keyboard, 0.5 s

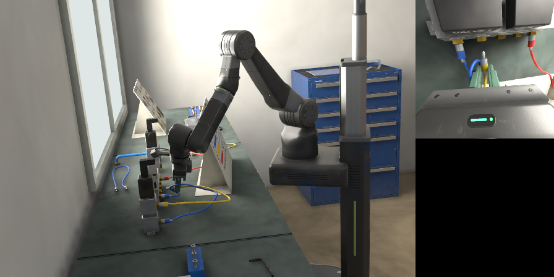R -164 631 1636, -17 93 33, -6 -34 94, 14. Base. Camera 678, -2 27 96, 100 8 0

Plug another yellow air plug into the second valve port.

> a4 f9 w3 q1 x14
